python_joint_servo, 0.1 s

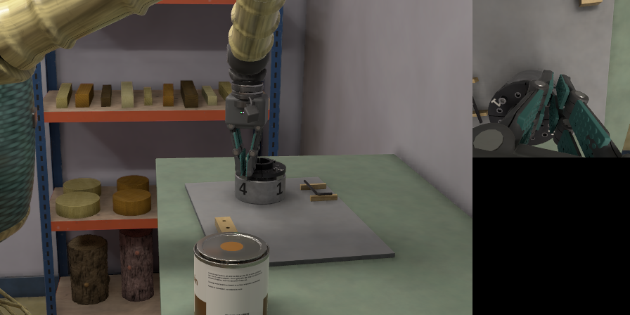R joints 119 20 56 115 108 59 15, 612 37 95, 0 0 -100, -92 39 0, 8. Torso joints 777. Base. Camera 300 -1291 517, 21 94 -29, 98 -21 2
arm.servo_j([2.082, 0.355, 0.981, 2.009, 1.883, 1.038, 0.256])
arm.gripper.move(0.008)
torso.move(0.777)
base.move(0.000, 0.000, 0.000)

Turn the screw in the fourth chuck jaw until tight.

arm.servo_j([2.083, 0.354, 0.980, 2.011, 1.884, 1.037, 0.265])
arm.gripper.move(0.018)
